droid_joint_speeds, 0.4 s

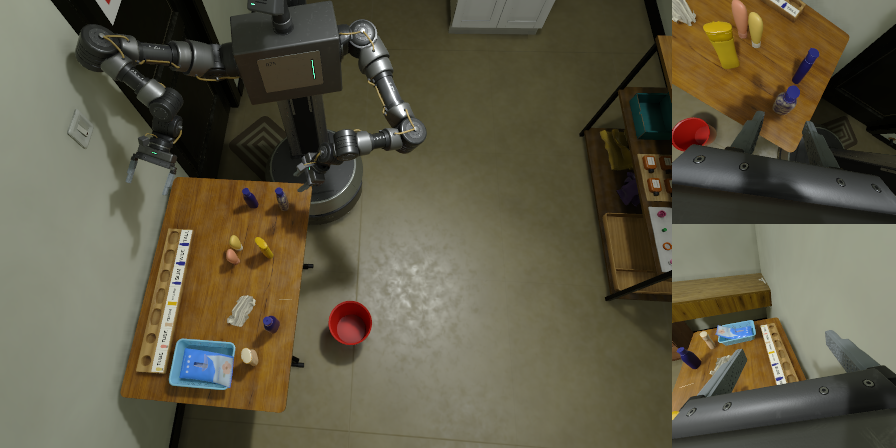R joints -19 133 14 142 -68 -50 4, 491 -510 1132, 80 -47 -37, -42 -88 21, 110. L joints 72 20 -69 112 -70 -9 -89, 449 -40 916, -1 -63 -77, -99 -9 9, 54. Torso joints 686. Base. Camera 1214 61 2344, -37 1 -93, 15 99 -5

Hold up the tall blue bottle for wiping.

[0.01, 0.01, 0.00, 0.00, 0.00, 0.01, 0.00, 0.00, 0.34, -0.44, -0.52, -0.40, 0.00, 0.13, -0.24, 0.51, -0.004, 0.000, 0.000, 0.000]
